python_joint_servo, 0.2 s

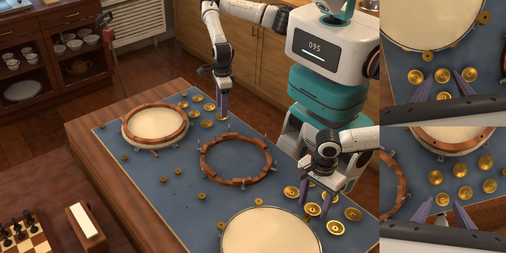R joints 109 56 -118 125 -88 74 -90, 365 -229 53, 1 0 -100, -39 -92 0, 64. L joints 109 61 -124 109 -86 71 -128, 426 318 31, 0 0 -100, 13 -99 0, 64. Torso joints 384. Base. Camera 1104 763 953, -40 -67 -62, -84 54 -5
right.servo_j([1.904, 0.974, -2.054, 2.189, -1.539, 1.294, -1.576])
right.gripper.move(0.064)
left.servo_j([1.911, 1.064, -2.159, 1.902, -1.505, 1.246, -2.234])
left.gripper.move(0.064)
torso.move(0.384)
base.move(0.000, 0.000, 0.000)

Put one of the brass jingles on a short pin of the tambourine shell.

left.gripper.move(0.043)
